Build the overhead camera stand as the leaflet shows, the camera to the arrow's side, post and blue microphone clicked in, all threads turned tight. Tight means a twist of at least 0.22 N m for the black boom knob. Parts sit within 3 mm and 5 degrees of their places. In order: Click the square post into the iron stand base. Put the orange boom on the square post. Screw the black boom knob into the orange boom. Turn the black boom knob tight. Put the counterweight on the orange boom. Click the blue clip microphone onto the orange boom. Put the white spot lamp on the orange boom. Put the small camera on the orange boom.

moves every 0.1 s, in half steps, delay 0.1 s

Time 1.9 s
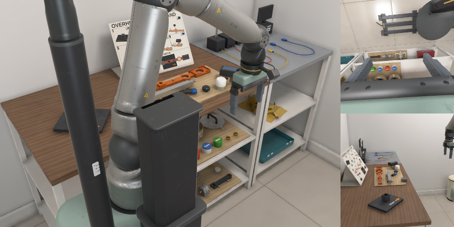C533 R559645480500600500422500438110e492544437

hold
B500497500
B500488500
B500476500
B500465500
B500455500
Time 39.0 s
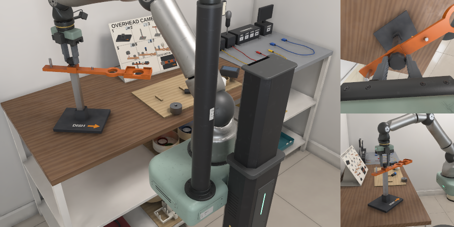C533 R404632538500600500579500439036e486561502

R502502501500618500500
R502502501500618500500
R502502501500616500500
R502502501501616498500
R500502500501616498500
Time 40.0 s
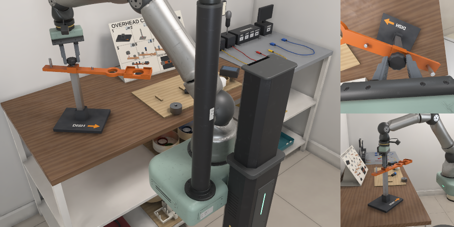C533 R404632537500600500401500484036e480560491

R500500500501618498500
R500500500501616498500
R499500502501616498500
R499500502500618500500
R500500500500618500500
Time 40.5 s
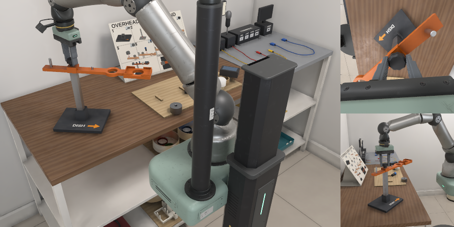C533 R404632538500600500434500575036e477560487

R499500502501616498500
R499500502498616499500
R499500502500608500500
R500500500500568500500
hold
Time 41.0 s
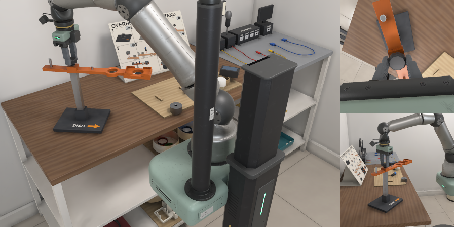C533 R404632538500600500530500595036e474562482

hold
hold
R500500500500452500511
R500500500500402500500
R500500500498384499500
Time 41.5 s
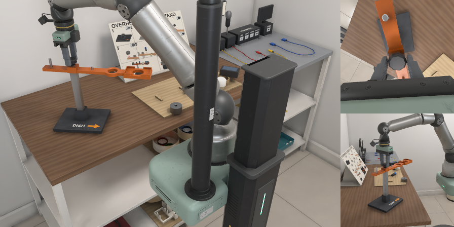C533 R404632538500600500499500600047e475561483

R500500500498382499500
R500500500500382500500
R500500500500382500500
R500500500500384500500
R500500500500384500500
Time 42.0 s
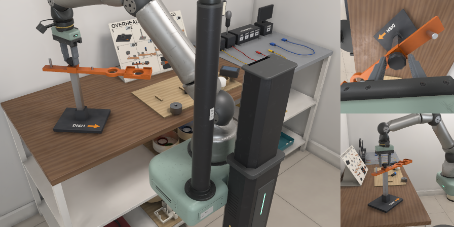C533 R404632538500600500410500543047e478561488

R500500500500382500500
R500500500500382500500
R500500500500384500500
R500498500498384499500
R500500500498382499500
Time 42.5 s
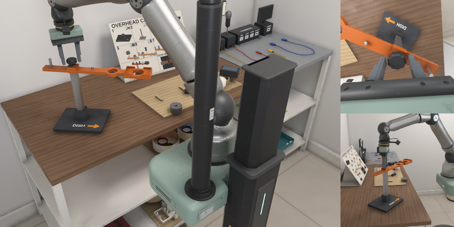C533 R404632538500600500415500447047e481560492

R500502500500384500500
R501500498500384500500
R500500500500384500500
R501500503500384500500
R500500500500382500500
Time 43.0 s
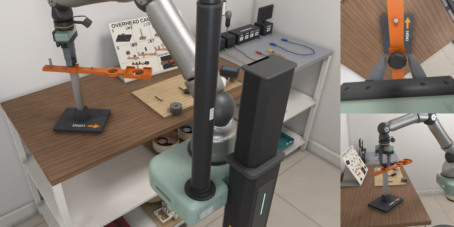C533 R404632538500600500510500400047e484560498

R500500500500382500500
R500500500500384500500
R500500500500384500500
R500500500500384500500
R500500500500382500500
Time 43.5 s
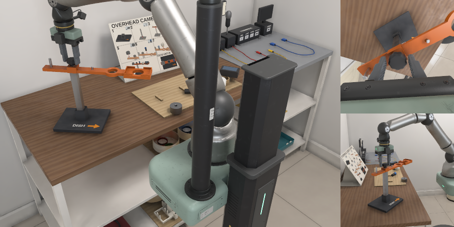C533 R404632538500600500597500476047e487562504

R500500500500382500500
R500502500500384500500
R500500500500392500500e507504514
R500500500500432500500
R500500500
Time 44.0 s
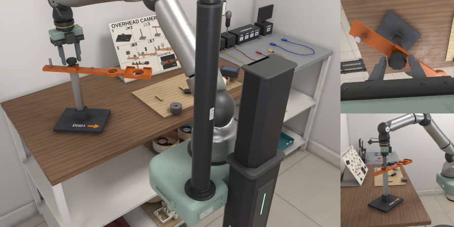C533 R404632538500600500577500563047e489563509

hold
hold
R501500498500550500460
R501500498500598500460
R500500500500616500463
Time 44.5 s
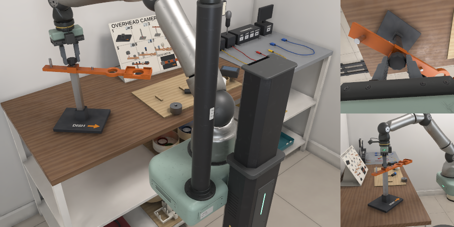C533 R404632538500600500589500545037e489563508

R500500500500616500500
R500500500500618500500
R500500500500618500500
R500500500500618500500
R500500500500616500500
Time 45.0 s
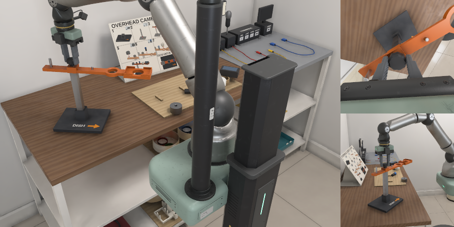C533 R404632538500600500580500440036e486561502

R500500500500616500500
R498500499502618501500
R498500499502618501500
R500500500500618500500
R500500500500616500500
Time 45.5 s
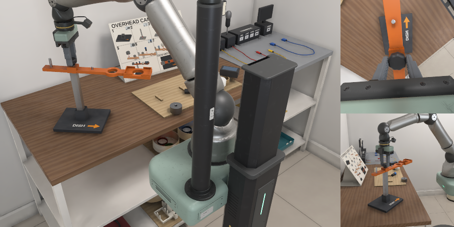C533 R404632538500600500482500402036e483560497

R499500502501616498500
R499500502501616498500
R500500500501618498500
R500500500501618498500
R500500500501618498500
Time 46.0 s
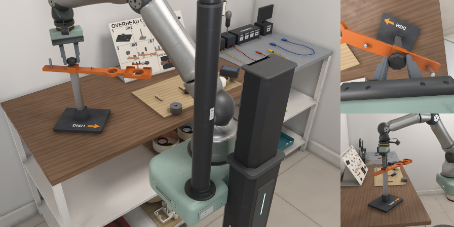C533 R404632538500600500404500473036e480560491

R500500500501618498500
R500500500501616498500
R500500500501616498500
R502500501500618500500
R502500501500618500500
